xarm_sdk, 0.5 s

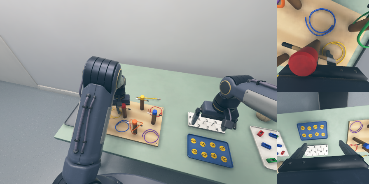R 399 -198 1009, 0 0 -100, 0 100 0, 110. L 494 240 828, -13 -3 -99, -27 96 0, 24. Base. Head 14 46. Camera 51 19 1505, 67 17 -72, 24 -97 0
right.set_servo_cartesian([399.0, -197.6, 1009.1, 180.0, -0.1, -180.0])
right.set_gripper_position(850)
left.set_servo_cartesian([494.2, 240.1, 828.3, 179.8, -7.6, -164.4])
left.set_gripper_position(183)
base.move(0.0, 0.0, 0.0)
head.move(14.0, 45.9)

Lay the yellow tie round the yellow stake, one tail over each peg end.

right.set_servo_cartesian([399.1, -197.8, 1009.2, 180.0, 0.0, -180.0])
left.set_servo_cartesian([494.2, 239.9, 828.5, 179.8, -7.7, -164.4])
left.set_gripper_position(0)
base.move(0.1, 0.0, 0.0)
